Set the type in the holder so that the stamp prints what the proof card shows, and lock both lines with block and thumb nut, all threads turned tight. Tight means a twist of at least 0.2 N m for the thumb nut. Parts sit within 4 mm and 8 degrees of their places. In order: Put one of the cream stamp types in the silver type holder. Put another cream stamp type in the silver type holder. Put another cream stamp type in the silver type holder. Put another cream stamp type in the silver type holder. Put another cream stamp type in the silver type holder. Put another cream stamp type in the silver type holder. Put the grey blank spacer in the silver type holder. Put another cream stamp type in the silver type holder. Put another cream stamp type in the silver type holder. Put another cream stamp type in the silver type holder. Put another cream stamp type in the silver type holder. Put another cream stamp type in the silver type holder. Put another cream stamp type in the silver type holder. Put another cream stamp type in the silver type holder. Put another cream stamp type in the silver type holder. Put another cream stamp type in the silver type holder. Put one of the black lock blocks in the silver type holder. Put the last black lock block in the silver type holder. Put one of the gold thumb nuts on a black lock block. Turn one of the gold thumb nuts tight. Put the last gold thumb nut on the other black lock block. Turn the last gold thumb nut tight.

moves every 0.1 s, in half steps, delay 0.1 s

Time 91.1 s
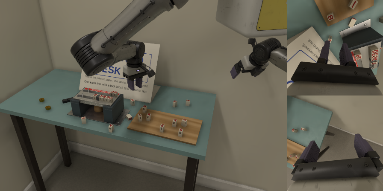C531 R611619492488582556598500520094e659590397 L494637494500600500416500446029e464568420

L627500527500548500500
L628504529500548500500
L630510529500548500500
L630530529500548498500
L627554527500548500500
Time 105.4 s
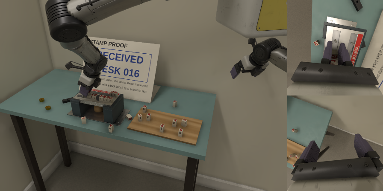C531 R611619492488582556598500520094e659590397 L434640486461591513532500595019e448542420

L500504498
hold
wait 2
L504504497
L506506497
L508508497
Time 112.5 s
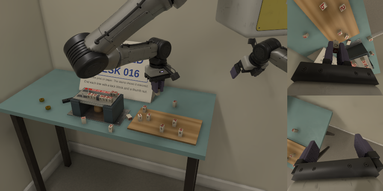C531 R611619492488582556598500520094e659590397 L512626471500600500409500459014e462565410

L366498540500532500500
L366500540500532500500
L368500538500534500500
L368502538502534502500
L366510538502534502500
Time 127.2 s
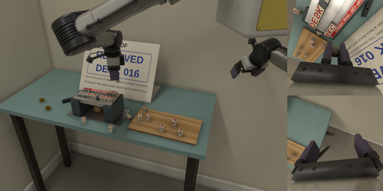C531 R611619492488582556598500520094e659590397 L465625494500600500495500600018e453552419

L434504494500560500500
L465514497500532500500
L490534500500514500500
L500558500
L502564498
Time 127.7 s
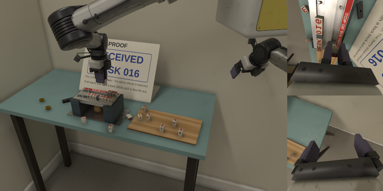C531 R611619492488582556598500520094e659590397 L453630493501600500532500595018e451548419

L500552500
L500528500
L498512500
hold
hold
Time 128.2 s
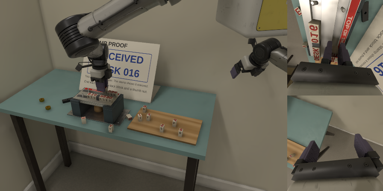C531 R611619492488582556598500520094e659590397 L453639493500600500532500595018e454554421

hold
L502504500
L502508500
L504510499
L502508500
L502508498
L502506498
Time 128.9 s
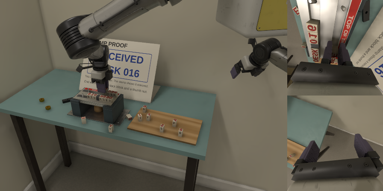C531 R611619492488582556598500520094e659590397 L454641493500600500532500595018e455555421

L502504500
hold
hold
hold
L502502500
L506506497
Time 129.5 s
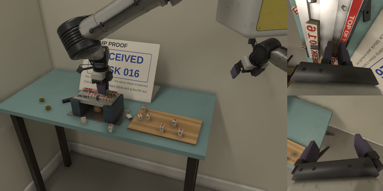C531 R611619492488582556598500520094e659590397 L454642493500600500532500595018e455556421

L506508497
L504508499500500500511
hold
L502502500
hold
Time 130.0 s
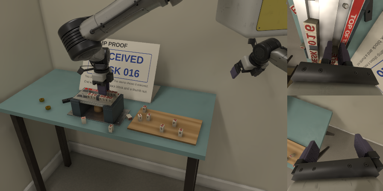C531 R611619492488582556598500520094e659590397 L455643493500600500532500595020e456557422

hold
hold
L500498500
L500486500
L500470500
L498448500
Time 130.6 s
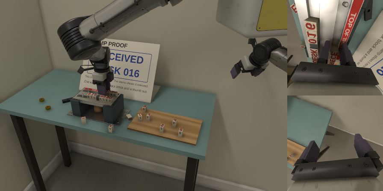C531 R611619492488582556598500520094e659590397 L455641493500600500532500595029e455556421

L502436498500498500500
L517446489500492500500
L537468476500482500500
L569498459500468500500
L593524444500456500500
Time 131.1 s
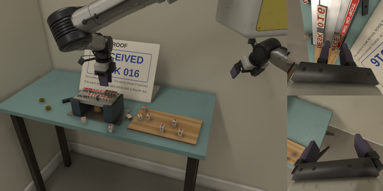C531 R611619492488582556598500520094e659590397 L460630489500600500524500597029e451548417

L609556433500448500500
L611578431500446498500
L606592436500450498500
L591592446500456500500
L563572462500468500500
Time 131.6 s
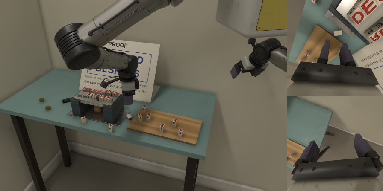C531 R611619492488582556598500520094e659590397 L487647473500600500480500598029e457558409

L535544479500482500500
L511520492
L502506498500498500500
hold
hold
hold
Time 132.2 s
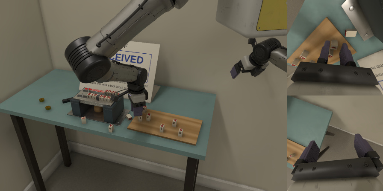C531 R611619492488582556598500520094e659590397 L493655469500600500469500595029e463566406

hold
hold
L498500502
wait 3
L502506500500506500500
L502514500500510500500
L502528500500508500500
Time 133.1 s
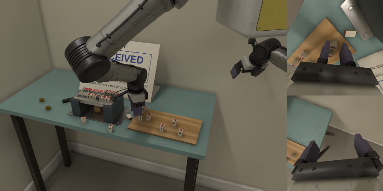C531 R611619492488582556598500520094e659590397 L493655469500600500470500595029e463566407

L500536500
L500530500
L500516500500500500485
hold
hold
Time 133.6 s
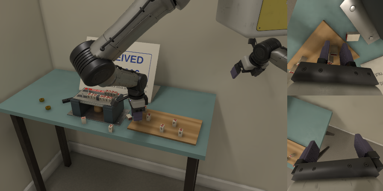C531 R611619492488582556598500520094e659590397 L493662470500600500473500596029e466570408

hold
hold
hold
L500498500500500500495
L500486500
L498470500
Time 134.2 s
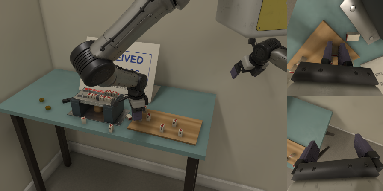C531 R611619492488582556598500520094e659590397 L493662470500600500473500596018e466570408

L490442503500504500500
L477418511500508500500
L450400530500518500500
L422394546500530500500
L400398559500540500500
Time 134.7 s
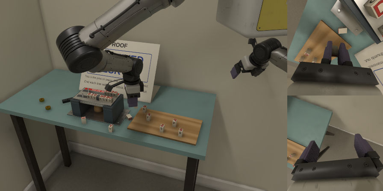C531 R611619492488582556598500520094e659590397 L487643473500600500482500598018e458559408

L388408565500544500500
L385434568498546500500
L386460566500544500500
L403482557500538500500
L422494544500530500500
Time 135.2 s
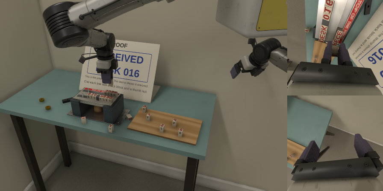C531 R611619492488582556598500520094e659590397 L458625489500600500520500598018e450545415

L453510525500520500500
L479522511500510502500
L496546503
L500564500
L500560500
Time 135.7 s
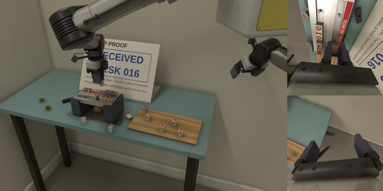C531 R611619492488582556598500520094e659590397 L450631494500600500532500595018e451548421

L500542500
L500522500
hold
hold
hold
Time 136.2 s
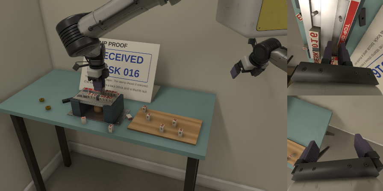C531 R611619492488582556598500520094e659590397 L450639494500600500532500595018e454554423

L500502498
L502508500
L504510499
L504508499
L502508498
hold
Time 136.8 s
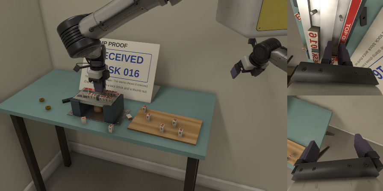C531 R611619492488582556598500520094e659590397 L450641494500600500532500595018e455555423

L500504500
hold
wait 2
L504504499
L506506499
L506508499
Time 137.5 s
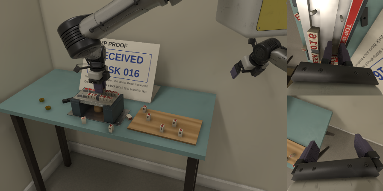C531 R611619492488582556598500520094e659590397 L451642494500600500532500595018e455556423

L504506499500500500510
L502504500500500500508
hold
hold
L500498500
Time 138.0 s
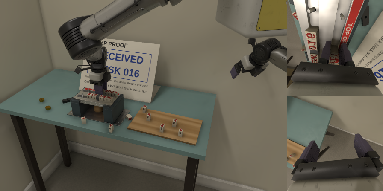C531 R611619492488582556598500520094e659590397 L451643494500600500532500595026e456556423

L500488500
L500474500
L498458500
L500450498500498498500
L502462488500488498500
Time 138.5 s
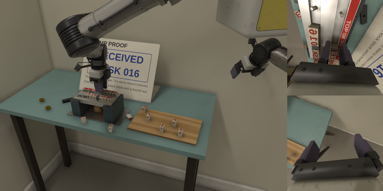C531 R611619492488582556598500520094e659590397 L452640494500600500532500595026e454554422

L510482472499472496500
L521496448499444492500
L526498427500420488500
L529500411502404488500
L531502406502398488500
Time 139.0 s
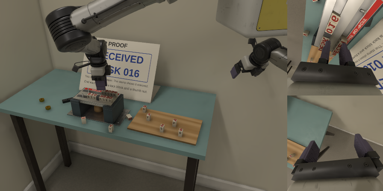C531 R611619492488582556598500520094e659590397 L455633484505600501496499600026e450546413

L533510408504396487500
L531522412508398487500
L530546417510404488500
L527568423509414491500
L520582444507436495500
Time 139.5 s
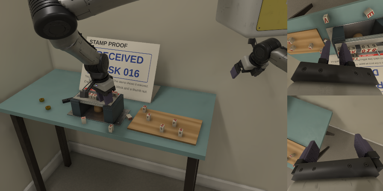C531 R611619492488582556598500520094e659590397 L463638462509599514420499560026e447533400

L511584466504460497500
L504568485502482500500
L502544498
L498520500
hold
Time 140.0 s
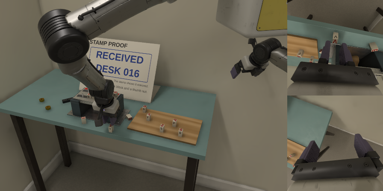C531 R611619492488582556598500520094e659590397 L466656453507598520405500531026e454547394

hold
L500500500
hold
L502504502
L503508504
L503516504
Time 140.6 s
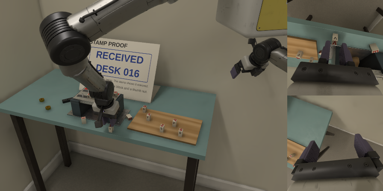C531 R611619492488582556598500520094e659590397 L466657453506598520405500531026e454548394

L503524504
L502528502
L500528500
L500522500
L498512500500500500484
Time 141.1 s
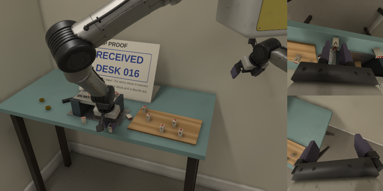C531 R611619492488582556598500520094e659590397 L466662454506598520405500531026e457553395

L500504500
hold
hold
L500500500
hold
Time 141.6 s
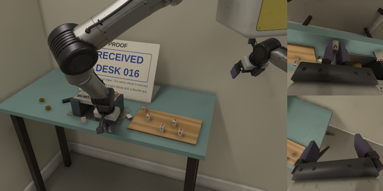C531 R611619492488582556598500520094e659590397 L466664454507598520405500531017e458554395

hold
L500488500500500500495
L498474500
L493448505
L486424514
L469406535
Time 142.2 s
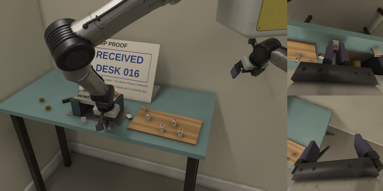C531 R611619492488582556598500520094e659590397 L466661454506598520405500531014e455550394

L448400556
L429396577
L418396589
L413410594
L413430594500502500500
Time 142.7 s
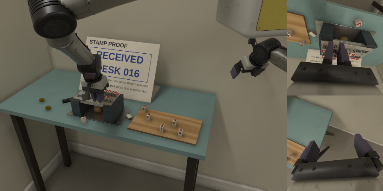C531 R611619492488582556598500520094e659590397 L451633469506598520405500531014e447531401

L415462594
L418494589
L434530573
L453554551
L476566526
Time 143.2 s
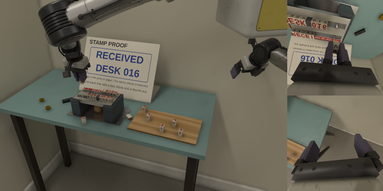C531 R611619492488582556598500520094e659590397 L430626492508598520405501532014e450545413

L489566510
L498552500
L500532498
L500514500
L498508500
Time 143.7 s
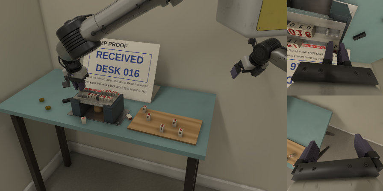C531 R611619492488582556598500520094e659590397 L427639495507598520405500532014e455556421

L500504500
hold
hold
hold
L500500500500500500511
hold
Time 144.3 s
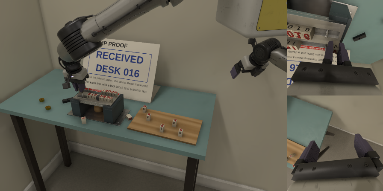C531 R611619492488582556598500520094e659590397 L427640495507598520405500532014e456557421

hold
hold
L500498500
L500488500
L500474500500502500500
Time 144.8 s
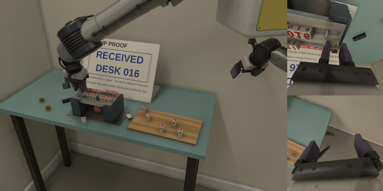C531 R611619492488582556598500520094e659590397 L427640495507598520405500532025e456557421

L498460500498506500500
L500454500498514500504
L498464500496538503500
L498482500492564503500
L496496503491588505500
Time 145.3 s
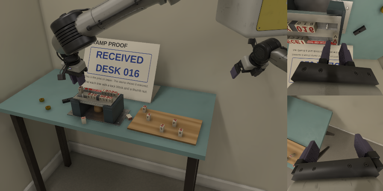C531 R611619492488582556598500520094e659590397 L427631495508598517410499544025e453551419

L494500503491600509500
L492500501492608513500
L492500503494608513500
L492502503496604513500
L492504503500596512500
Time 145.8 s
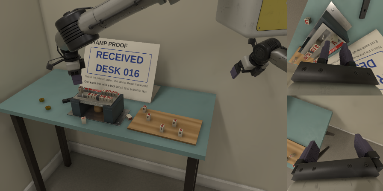C531 R611619492488582556598500520094e659590397 L425631496507600501485500599029e453552427

L492512503501572510500
L494518503501548508500
L498516502501524504500
hold
hold
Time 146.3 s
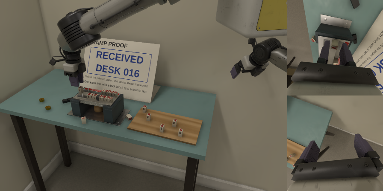C531 R611619492488582556598500520094e659590397 L424634497500600500532500595029e454552429

L500500500500500500500
hold
hold
L502506500500496500500
L502512502500492500500
L502526502500492500500
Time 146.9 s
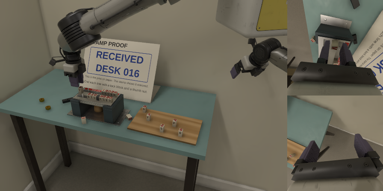C531 R611619492488582556598500520094e659590397 L424634497500600500531500595029e454553429

L500536500
L500532500
L500518500500500500485
hold
hold
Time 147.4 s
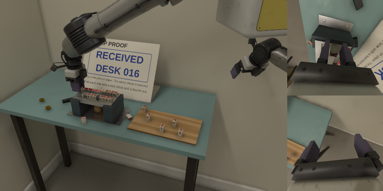C531 R611619492488582556598500520094e659590397 L424641497500600500528500596029e457556432

hold
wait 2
L500500500500500500495
L500490500
L500480500
L502466500
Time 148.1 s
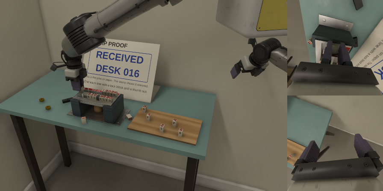C531 R611619492488582556598500520094e659590397 L424640497500600500528500596018e457556432

L510460499
L532468497500502500500
L558486497500504500500
L582510496500504500500
L590526495500504498500
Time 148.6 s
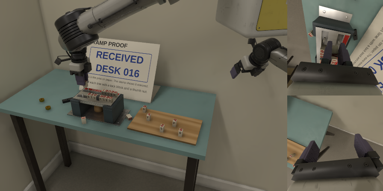C531 R611619492488582556598500520094e659590397 L433633496499600500530500596018e453552426

L576532495500504498500
L550528499
L522516501500502500500
L508506501
L500500500
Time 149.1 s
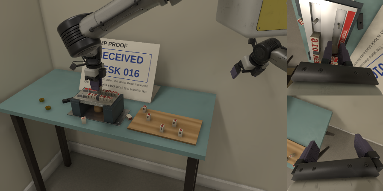C531 R611619492488582556598500520094e659590397 L446639496500600500532500595018e455555424

hold
hold
L500504500
L502508498
L504510497
L504508499
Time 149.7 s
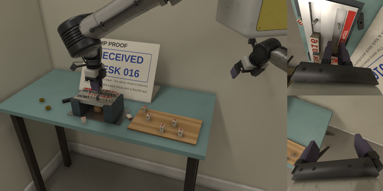C531 R611619492488582556598500520094e659590397 L447640495500600500532500595018e455555424

L502508500
L502506500
L500506500
hold
L500500500
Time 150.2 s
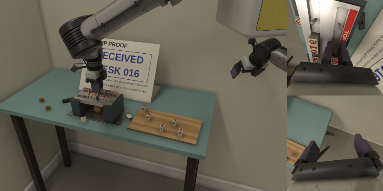C531 R611619492488582556598500520094e659590397 L447642495500600500532500595018e456556424

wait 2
L502502500
L506506497
L506508497
L504508499500500500511
hold
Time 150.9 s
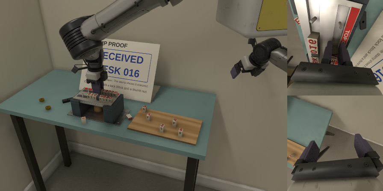C531 R611619492488582556598500520094e659590397 L448643495500600500532500595018e456557424

hold
hold
hold
L500490500
L500476500
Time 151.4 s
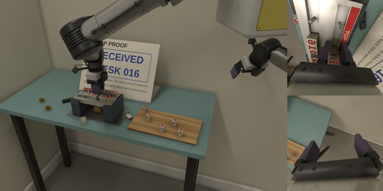C531 R611619492488582556598500520094e659590397 L448643495500600500532500595029e456557424

L498460498
L498450498
L495460491503508506500
L489478477506520515500
L475494453515540530500
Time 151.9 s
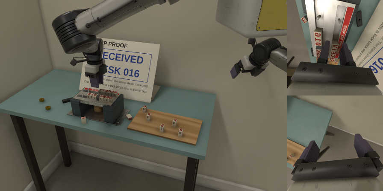C531 R611619492488582556598500520094e659590397 L447634495498600501534500594029e453551421

L464498435525556543500
L464502433531560542500
L473508441529556534500
L476510451530550528500
L479518455530544524500
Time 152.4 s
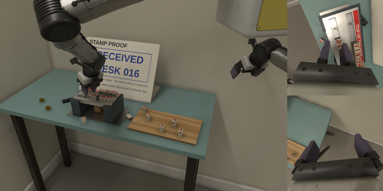C531 R611619492488582556598500520094e659590397 L440634479472591531574500568029e447537407

L484526460527540518500
L487536466524536515500
L489538469526534512500
L489550469524530511500
L490566471520524509500
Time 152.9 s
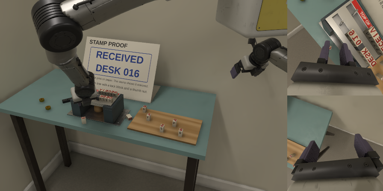C531 R611619492488582556598500520094e659590397 L436642470476576560592499539029e450539395

L491568477511516508500
L496552486
L496526499
L497508505
hold
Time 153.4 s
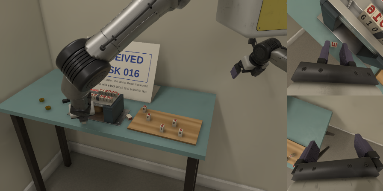C531 R611619492488582556598500520094e659590397 L434654466479571567595500530029e466561384

hold
L500500502
L496504513500502500500
L493510523500504500500
L495518523
